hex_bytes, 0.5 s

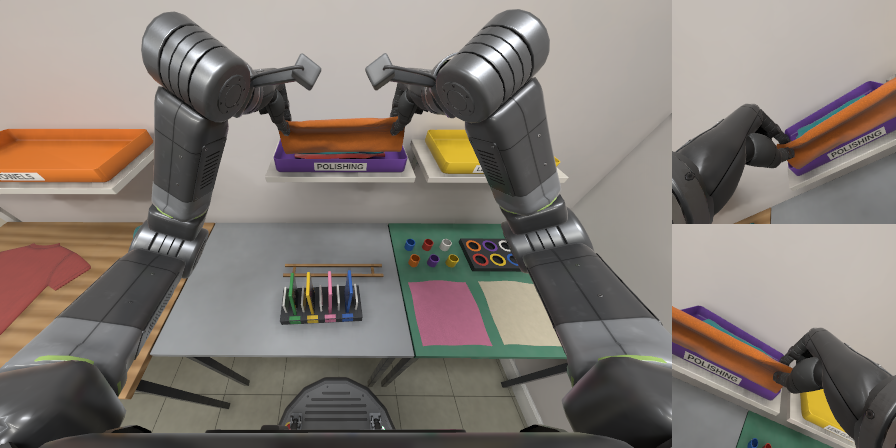R 116 189 441, -10 90 43, 0 -44 90, 0, tips 16 36 125, 19 52 126, 6 45 63, -10 43 56, -22 42 51. L -99 189 442, 11 89 43, 0 44 -90, 0, tips 15 -36 126, 19 -50 125, 7 -45 63, -10 -43 56, -22 -42 51. Base. Head 0 47. Camera 702, 0 73 68, 100 0 0

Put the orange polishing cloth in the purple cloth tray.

7FE8DC8777CB8047FEFFF8008008008008008008008008008008008008008008007EF72E8718347FE806FFF800800800800800800800800800800800800800800800800800800800800
